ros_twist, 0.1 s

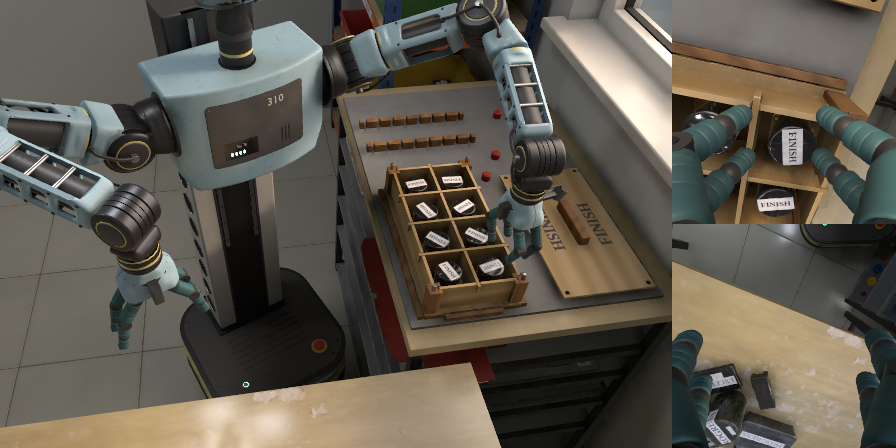R 364 -304 206, 0 0 -100, 0 100 0, 112, tips 19 -66 131, 19 66 131, -19 66 131, -19 -66 131. L 495 343 122, 0 0 -100, 98 -19 0, 45, tips 18 30 131, 19 -30 131, -19 -31 131, -19 30 131. Base. Camera 956 -366 980, -58 38 -72, 53 85 2

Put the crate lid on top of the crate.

right_twist: {linear: {x: 0.002, y: 0.004, z: 0.000}, angular: {x: 0.00, y: 0.00, z: 0.00}}
right_gripper: {position: 0.112}
right_thumb: {thumb_x: 0.000, thumb_y: 0.000, thumb_z: 0.000}
right_index: {index_x: 0.000, index_y: 0.000, index_z: 0.000}
right_middle: {middle_x: 0.000, middle_y: 0.000, middle_z: 0.000}
right_ring: {ring_x: 0.000, ring_y: 0.000, ring_z: 0.000}
left_twist: {linear: {x: -0.010, y: 0.120, z: -0.013}, angular: {x: -0.01, y: 0.00, z: 0.70}}
left_gripper: {position: 0.045}
left_thumb: {thumb_x: 0.000, thumb_y: 0.000, thumb_z: 0.000}
left_index: {index_x: 0.000, index_y: 0.000, index_z: 0.000}
left_middle: {middle_x: 0.000, middle_y: 0.000, middle_z: 0.000}
left_ring: {ring_x: 0.000, ring_y: 0.000, ring_z: 0.000}
cmd_vel: {linear: {x: 0.000, y: 0.000}, angular: {z: 0.00}}
